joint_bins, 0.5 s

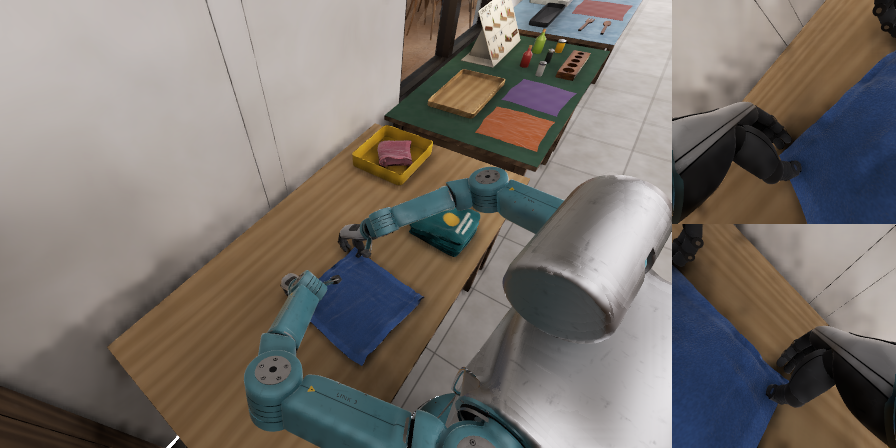R joints 86 20 -98 77 46 -55 66, 629 -76 823, 0 0 -100, 99 13 0, 32, tips 15 23 124, 21 70 126, 4 70 125. L joints 95 30 -112 84 48 -50 77, 621 158 821, 0 1 -100, -100 2 0, 31, tips 15 -24 124, 21 -69 125, 4 -70 125. Torso joints 266. Base. Camera 134 378 1719, 52 -42 -75, -69 -72 -7

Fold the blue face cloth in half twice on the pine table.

125 127 128 126 125 129 131 68 127 131 129 128 124 128 128 125 128 125 126 128 125 125 128 131 71 128 125 129 128 130 128 128 131 128 128 128 128 128
